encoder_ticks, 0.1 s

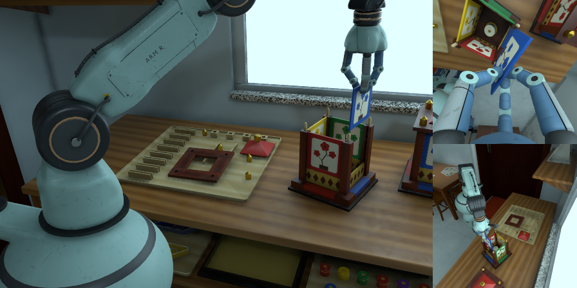R joints 43 49 47 1 81 66, 483 -457 309, 0 -3 -100, -34 -94 3, 0, tips 0 -11 146, 6 4 146, -5 3 146. Torso joints 322. Base. Camera -532 -497 660, 82 35 -45, 36 -93 -6
2542,2601,2582,2064,2964,2803,0,0,-11,146,6,4,146,-5,3,146,322,0,0,2048

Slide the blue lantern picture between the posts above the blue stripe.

2540,2593,2622,2058,2924,2805,0,0,1,139,-9,-5,135,10,-6,135,322,0,0,2048
